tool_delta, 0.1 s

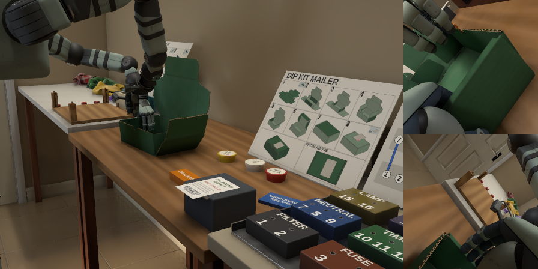R -242 285 1430, -10 98 15, -58 -18 80, 20, tips 12 23 105, 18 55 105, 3 56 105, -10 56 102. L -217 372 1511, 2 100 -3, -51 3 86, 5, tips 13 -29 104, 17 -47 105, 3 -46 105, -10 -45 103. Base. Camera 1198, 0 25 97, 100 0 0

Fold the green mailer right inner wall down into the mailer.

R500500500500500500499t500500500i500500500m500500500r500500500 L506512499500500504495t501486495i500509497m500502499r500502499 B500500500
